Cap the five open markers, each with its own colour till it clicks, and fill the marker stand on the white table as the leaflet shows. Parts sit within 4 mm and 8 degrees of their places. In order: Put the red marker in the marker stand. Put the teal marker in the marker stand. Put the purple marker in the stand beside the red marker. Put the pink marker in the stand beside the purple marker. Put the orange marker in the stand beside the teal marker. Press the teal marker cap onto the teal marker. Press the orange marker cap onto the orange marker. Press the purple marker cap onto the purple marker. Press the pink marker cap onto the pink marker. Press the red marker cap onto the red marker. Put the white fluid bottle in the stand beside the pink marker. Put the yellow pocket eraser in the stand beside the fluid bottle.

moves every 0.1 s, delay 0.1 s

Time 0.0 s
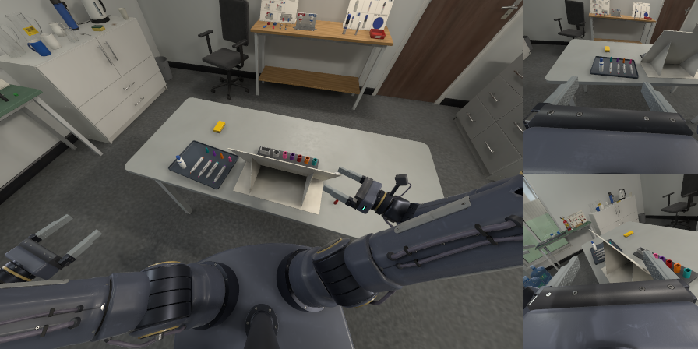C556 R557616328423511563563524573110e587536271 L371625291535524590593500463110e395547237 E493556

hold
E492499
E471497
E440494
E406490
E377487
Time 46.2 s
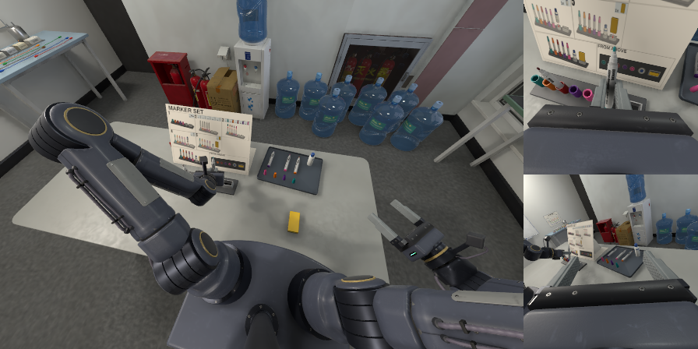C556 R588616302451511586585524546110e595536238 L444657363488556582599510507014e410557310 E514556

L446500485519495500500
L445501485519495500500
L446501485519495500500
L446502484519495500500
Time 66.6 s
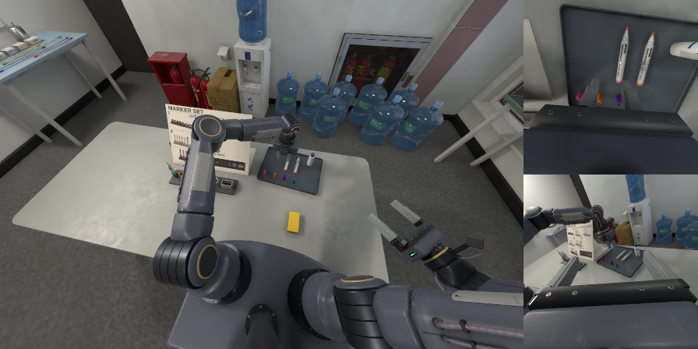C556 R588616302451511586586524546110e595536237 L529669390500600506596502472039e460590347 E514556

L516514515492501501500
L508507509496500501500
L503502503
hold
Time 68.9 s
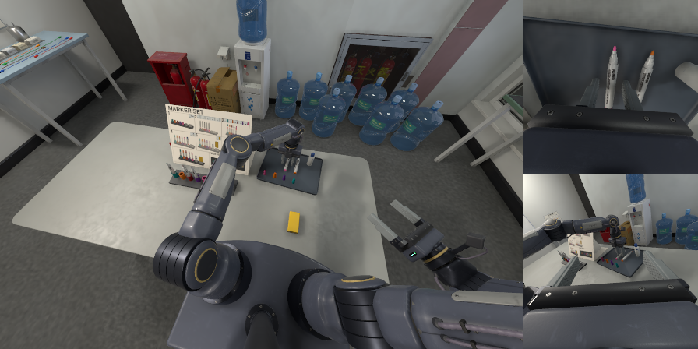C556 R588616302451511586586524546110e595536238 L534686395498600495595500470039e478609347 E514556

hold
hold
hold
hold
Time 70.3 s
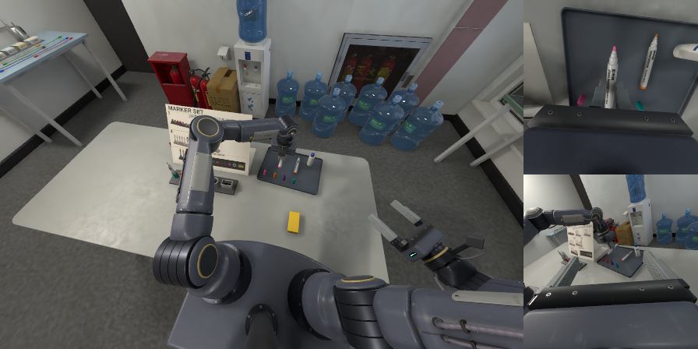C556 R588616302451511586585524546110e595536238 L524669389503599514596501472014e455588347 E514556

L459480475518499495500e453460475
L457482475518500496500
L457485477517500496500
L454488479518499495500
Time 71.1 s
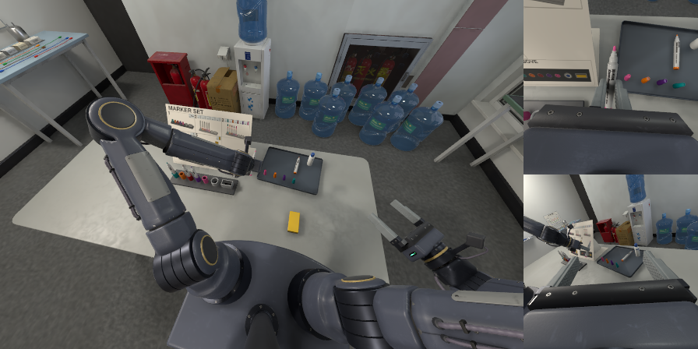C556 R588616302451511586585524546110e595536238 L488657371514578561597502475014e420562323 E514556

L452498485519499495500e451524474
L451499485520499495500
L451500485519499495500
L450500484520498495500
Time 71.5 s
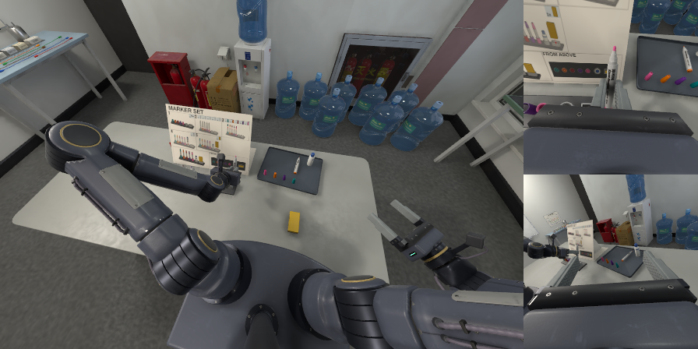C556 R588616302451511586585524546110e595536238 L468657364518558580597502477014e400570311 E514556

L450500483520498495500
L450501483520498495500
L450503483520499496500e471533428
L451504483519499496500
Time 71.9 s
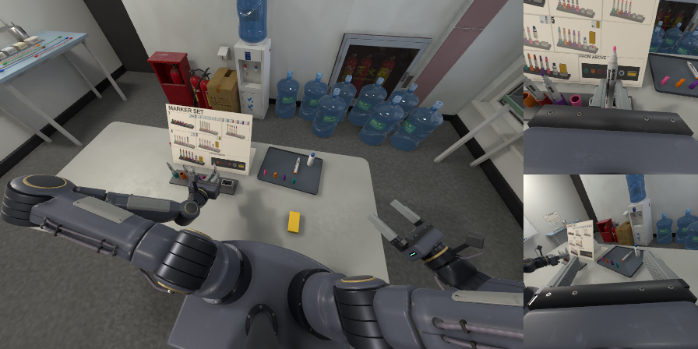C556 R588616302451511586585524546110e595536238 L447657357519532593598500480014e380586286 E514556

L457504484517499496500
L467503487513499497500
L480502492508500499500
L491500497504500500500
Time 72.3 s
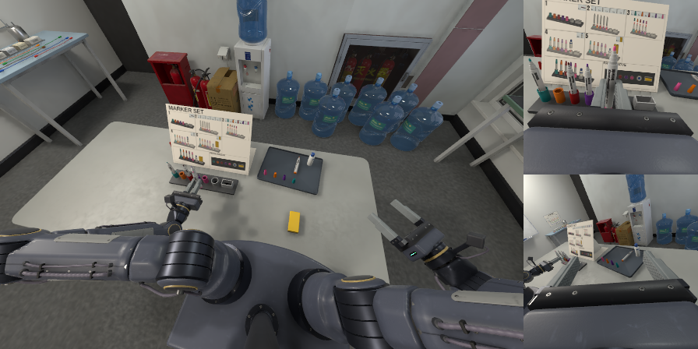C556 R588616302451511586586524546110e595536238 L430658350518509598598500481014e375595263 E514556

hold
hold
hold
L501500500
L501500502
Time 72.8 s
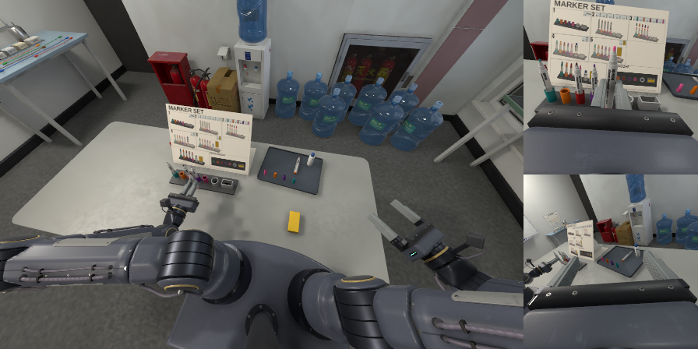C556 R588616302451511586586524546110e595536238 L427658349518505598598500482014e375596262 E514556

L504500514
L507501528
L508502534
L507503532
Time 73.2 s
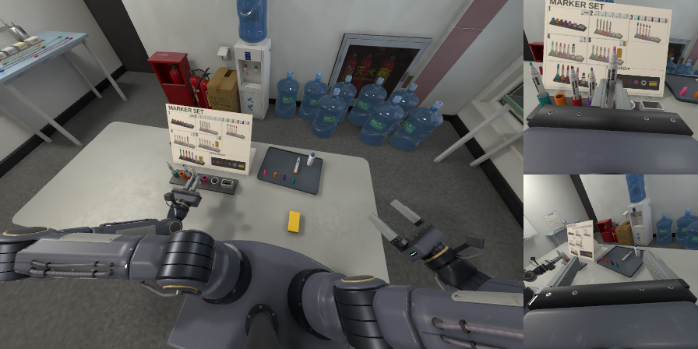C556 R588616302451511586586524546110e595536238 L429659357519505598598500481014e375599266 E514556

L505504523
L503505513
L502506505
L501507500
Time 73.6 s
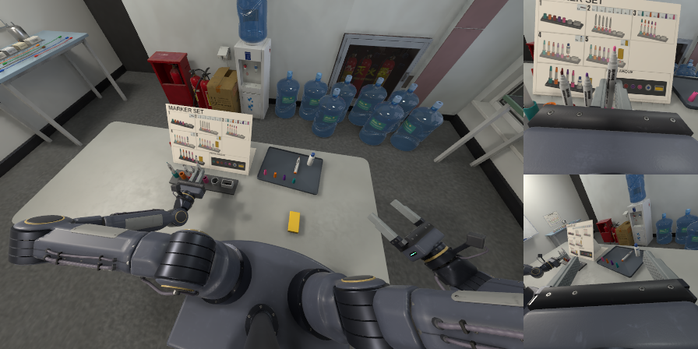C556 R588616302451511586586524546110e595536238 L431661366518505598598500481014e375603275 E514556

L500508499
L500509499
L500506500
hold
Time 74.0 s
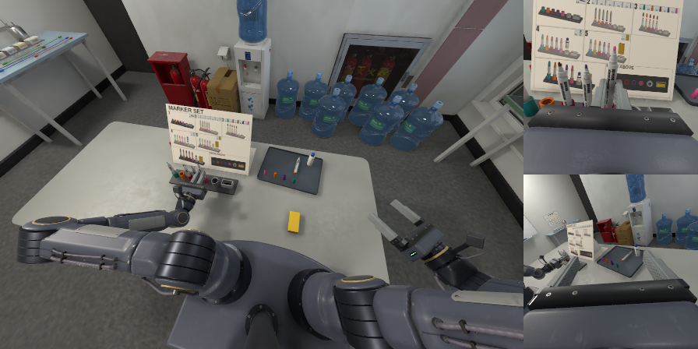C556 R588616302451511586586524546110e595536238 L431664366518505598598500482014e374607275 E514556

L500500499
hold
hold
hold
L501499500
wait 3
L501504499
L501510499
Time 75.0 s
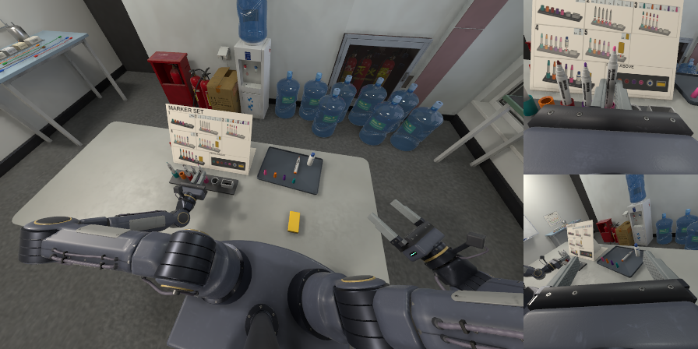C556 R588616302451511586586524546110e595536238 L431665366518505598598500481014e374607275 E514556

L500513499
L500513499
L500510500
L500507500500500500512
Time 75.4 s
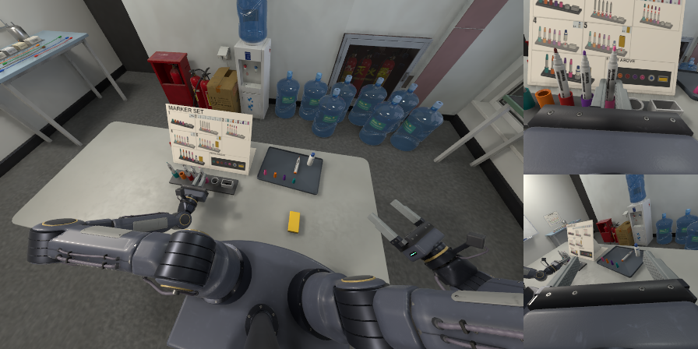C556 R588616302451511586586524546110e595536238 L431670366518505598598500482014e374612276 E514556

L500503499
L500501499
hold
hold
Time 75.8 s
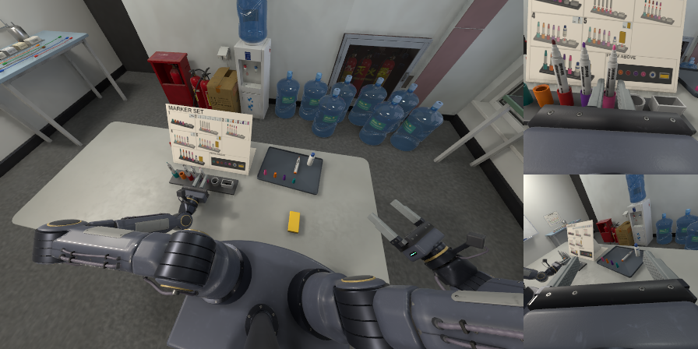C556 R588616302451511586586524546110e595536238 L431672366518505598598500482026e374614276 E514556

hold
R497504508496502500460 L498496489
R492508519491504499460 L494492479499500500500
R487512530486505498460 L483486476495498499500
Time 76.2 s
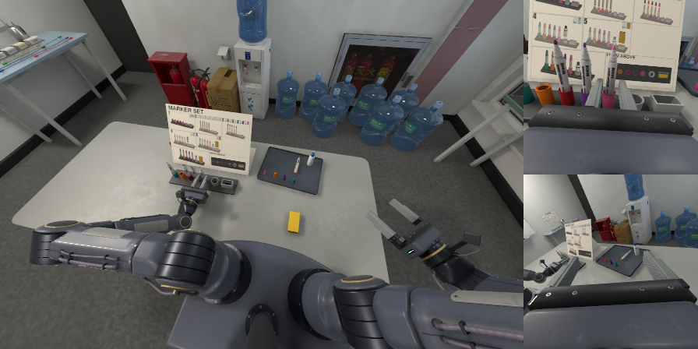C556 R587617304452515587586526543110e594535238 L431671363518506598598500482026e374613275 E514556

R485516536483507498500 L473481481491495499500
R485518540481508498500 L466479493487492499500
R484519541480509498500 L463479504484491499500
R484518541480509498500 L463480510483491499500
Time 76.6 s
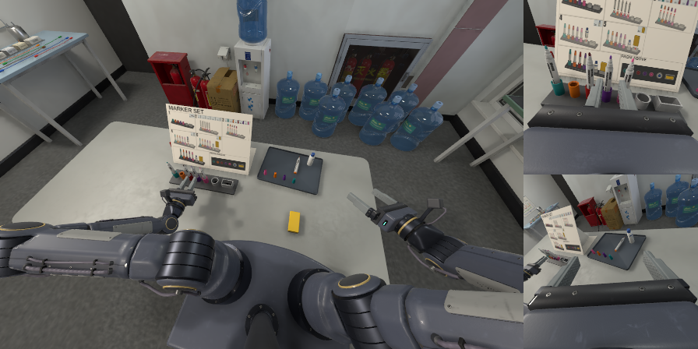C556 R581624320461537584590532528104e589533238 L419663357511520597599496490026e375594268 E514556

R484518539481509498460 L462480510484490499500
R484519539481509498460 L462479509484490500500
R483521539480509498471 L461478509483490500500e530449496
R483522539480508498500 L461479509483490499500e526462490
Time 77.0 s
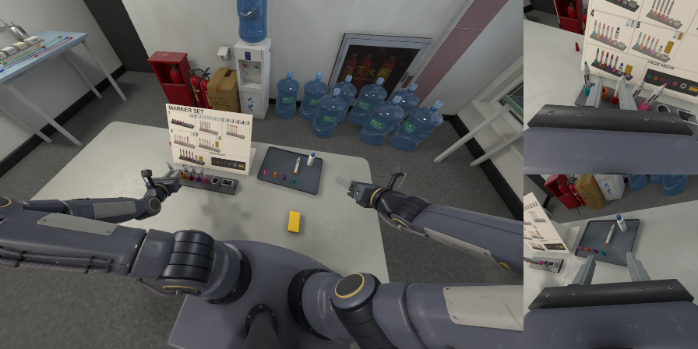C556 R574632337473561575594534507047e593534243 L403655361498543590600495505026e386567270 E514556

R484523538481508498500 L462480507484490499500e522471492
R484525539481509498500e520526556 L462479507484490499500e524472500
R483525538481508498500e515530560 L463479507484491499500e527473510
R484527537481508498500e507533561 L465480507484491499500e529474520
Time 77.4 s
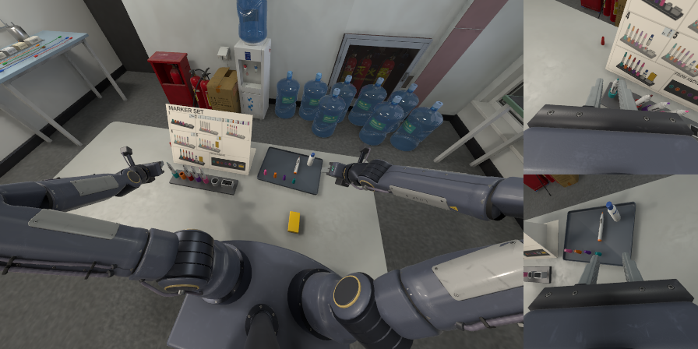C556 R566643353482580557594531486039e602543264 L387647365487563576598495520026e397553267 E514556

R482529537480508498500 L466480506484491499500e531476527
R482531537480508498500 L473483505488493499500e527482526
R483531536481508498500 L481486503492495500500e519489520
R483531535482508498500 L489492499e510495510
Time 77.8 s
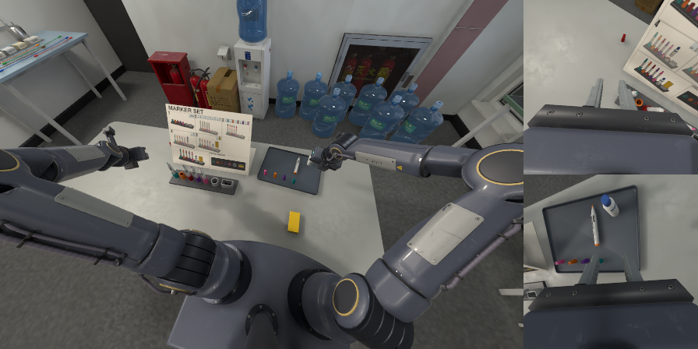C556 R558656369490594533592521468039e602558290 L374640367481577561595499531026e408544276 E514556

R484531535482508498500 L496497498498499500500e503498504
R484529534483508498500
R485527532484507498500
R488521526487506498500
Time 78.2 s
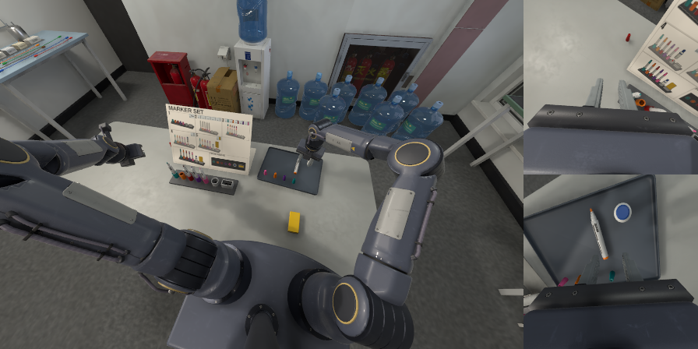C556 R551669383495600508588508454039e590578312 L372639367480579558594500533026e410542279 E514556

R492516519490505499500
R496508511495503499500
hold
R501499500
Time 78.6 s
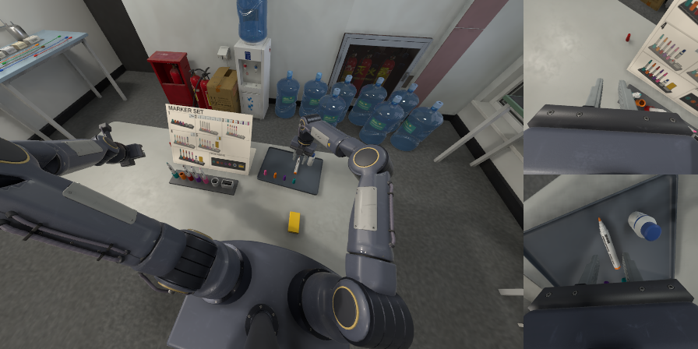C556 R547675390497600495586500448039e576594322 L372639367480579558594500533026e411542278 E514556

hold
hold
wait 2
R502498498 L501498498
hold
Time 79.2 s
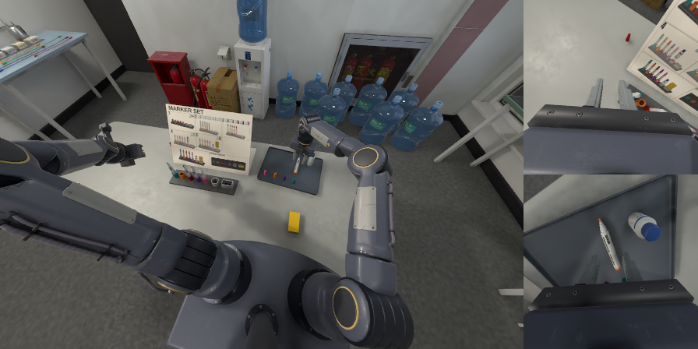C556 R548675391497600496586500448039e575594322 L372639367480579558594500533026e410542279 E514556

hold
hold
R500506499
R500514500
